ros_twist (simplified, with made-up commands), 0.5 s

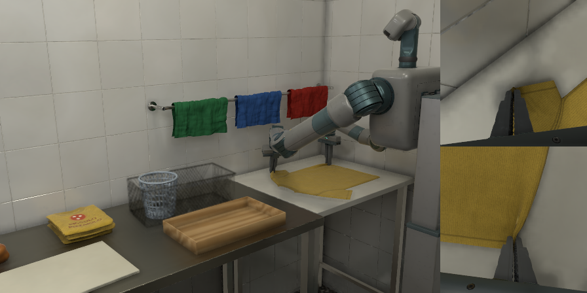R 705 -356 14, 0 0 -100, 100 0 0, 4. L 803 -8 18, 37 -22 -91, -51 -86 0, 4. Base. Camera -861 1554 710, 79 -57 -24, -59 -80 -2

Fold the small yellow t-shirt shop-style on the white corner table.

right_twist: {linear: {x: -0.003, y: 0.001, z: 0.006}, angular: {x: 0.00, y: -0.03, z: 0.00}}
right_gripper: {position: 0.006}
left_twist: {linear: {x: -0.008, y: 0.001, z: 0.020}, angular: {x: 0.04, y: -0.01, z: -0.09}}
left_gripper: {position: 0.005}
cmd_vel: {linear: {x: 0.000, y: 0.000}, angular: {z: 0.000}}
